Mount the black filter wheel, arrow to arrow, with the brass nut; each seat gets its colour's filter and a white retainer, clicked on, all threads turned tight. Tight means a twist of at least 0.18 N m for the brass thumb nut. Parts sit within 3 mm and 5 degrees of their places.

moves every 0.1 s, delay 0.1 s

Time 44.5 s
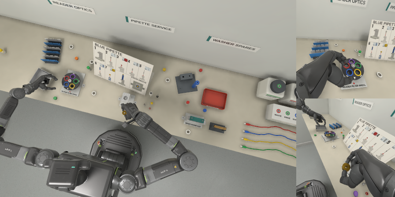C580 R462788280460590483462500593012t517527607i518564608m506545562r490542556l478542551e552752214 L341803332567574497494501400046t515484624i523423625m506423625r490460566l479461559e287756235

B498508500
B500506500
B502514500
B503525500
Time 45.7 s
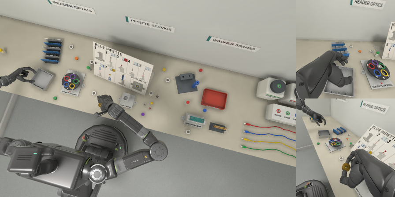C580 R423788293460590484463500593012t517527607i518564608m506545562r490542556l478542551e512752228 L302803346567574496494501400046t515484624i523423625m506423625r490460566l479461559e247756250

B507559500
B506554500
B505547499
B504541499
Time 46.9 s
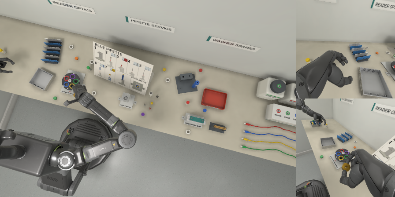C580 R386789308459590484463500593012t517527607i518564608m506545562r490542556l478542551e474752242 L265803361567574496493501400046t515484624i523423625m506423625r490460566l479461559e210756265

hold
hold
hold
hold
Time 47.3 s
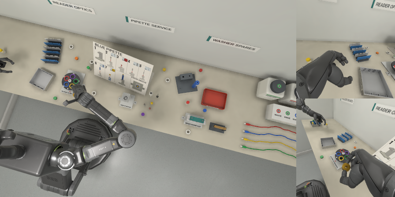C580 R385788308460590484463500593012t517527607i518564608m506545562r490542556l478542551e474752243 L264803361567574496493501400046t515484624i523423625m506423625r490460566l479461559e210756265

R496499505
R490499513
R482500525500501500500
R476500534
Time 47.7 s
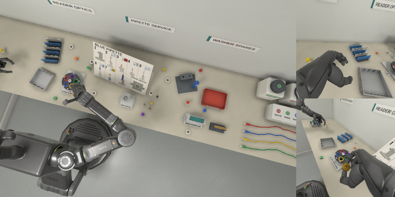C580 R384788310460590484463500593012t517527607i518564608m506545562r490542556l478542551e473752245 L265803361567574496493501400046t515484624i523423625m506423625r490460566l479461559e210756265

R470501541500502500500
R468503543500503500500
R468509542501504500500e470499543
R470516540501505501500e470502538
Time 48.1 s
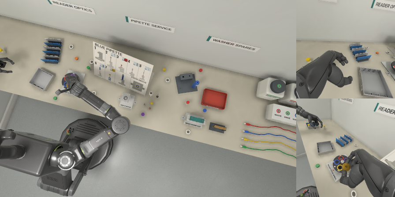C580 R371790327459590484466501594012t517527607i518564608m506545562r490542556l478542551e461752266 L264803362567574496493500400046t515484624i523423625m506423625r490460566l479461559e210756265

R474527536501505501500
R479536530501505500500
R486541519501504500500
R493541509
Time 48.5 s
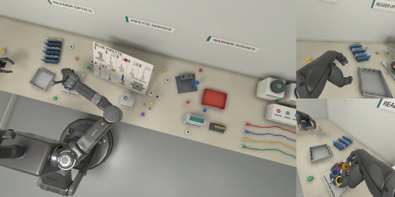C580 R361799340458590486470501596012t517527607i518564608m506545562r490542556l478542551e453755275 L265803362567574496493500400046t515484624i523423625m506423625r490460566l479461559e210756265

R499536502501502501500
R501530500
R501520499500501500500e497509501
R501513498e498503501
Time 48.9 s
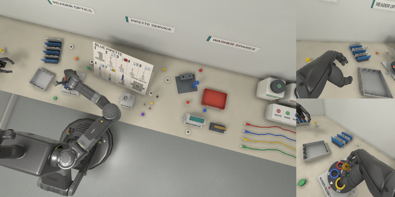C580 R359813342457590488473500596012t517527607i518564608m506545562r490542556l478542551e450763277 L265803361567574496493501400046t515484624i523423625m506423625r490460566l479461559e210756265

R500505499
R501502499
hold
hold
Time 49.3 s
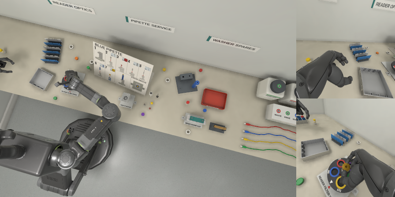C580 R359817342458590488473500596012t517527607i518564608m506545562r490542556l478542551e450764277 L264803362567574496493500400046t515484624i523423625m506423625r490460566l479461559e210756265

hold
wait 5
R499501499
R498503499
R498505499
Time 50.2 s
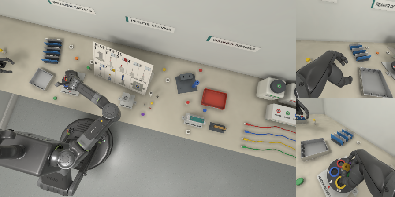C580 R359818342458590488473500596012t517527607i518564608m506545562r490542556l478542551e450764277 L265803361567574496493501400046t515484624i523423625m506423625r490460566l479461559e210756265

R500505500
R501505500
R501504499
R501503498
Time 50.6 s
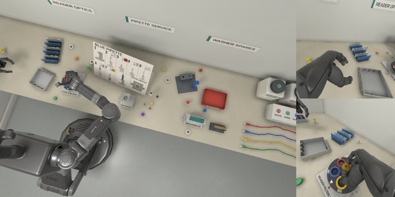C580 R359820343458590488473500596012t517527607i518564608m506545562r490542556l478542551e449766278 L265803362567574496493501400046t515484624i523423625m506423625r490460566l479461559e210756265

R500502499
R501502499
hold
R501500498
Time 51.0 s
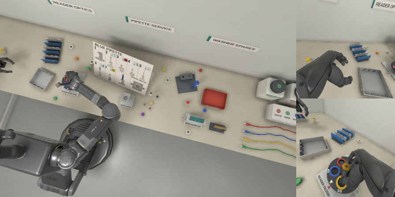C580 R359821343458590488473500596012t517527607i518564608m506545562r490542556l478542551e449767278 L265803362567574496493500400046t515484624i523423625m506423625r490460566l479461559e210756265

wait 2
R501500499500498500500t500503499i500495498
R500500499501495499500t500499500i500499500
R500499499501490498500i500501500
R500500499502486497500t499498500i500501500
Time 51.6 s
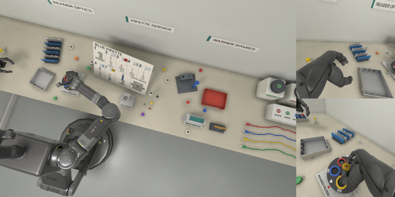C580 R359821343458590487471500596013t517527607i518565608m506545562r490542556l478542551e449766278 L265803361567574496493501400046t515484624i523423625m506423625r490460566l479461559e210756265

R500500499502483496500t499498500i500502500
R500499499502481496500t499497500i500502500
R500498499502479496500t499495499i499507499m500499504r500500503l501498502
R501498500503479496500t500496499m500499506r500499504l500499503
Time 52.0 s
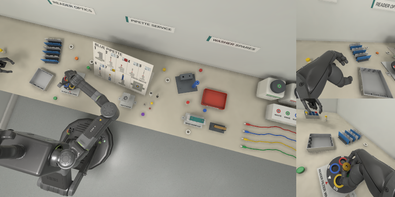C580 R359822342466592481451500587016t517525607i518568609m506545562r490542556l478542551e447766279 L265803362567574496493500400046t515484624i523423625m506423625r490460566l479461559e210756265

R500498500504479496500i499504499r500497505l501498506
R500499500504479496500m500500506r500499506l500499504
R500499499504479497500m500500506e488503508
R500499499504480497500r500501503l500500502
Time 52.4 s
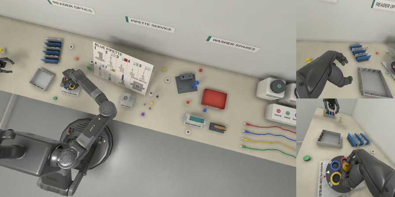C580 R359822342477595477429500570023t516521606i517573607m506544569r490540562l479540556e443769282 L265803362567574496493501400046t515484624i523423625m506423625r490460566l479461559e210756265

R501498499505479497500t500501500m500500503r500500502
R500499499505479497500r500500502l500500502
R501499499505479498500
R500499499504480498500
